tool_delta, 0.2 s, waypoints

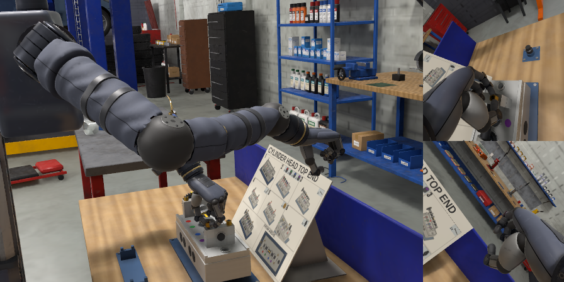R 258 359 1143, 38 92 9, 72 -35 60, 12, tips 17 28 107, 17 66 108, 6 43 74, -9 40 66, -21 39 59. L -32 523 1217, 0 100 0, -80 0 60, 2, tips 18 -33 106, 20 -57 107, 6 -45 63, -10 -43 56, -22 -42 51. Base. Camera 1452, -1 23 97, 100 5 0

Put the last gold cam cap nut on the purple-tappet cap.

R499499500500500500501t500500500i500500500m500500500r500500500l500500500 L501499502500500542498t500492496i501510495m500500500r500501500l501500500
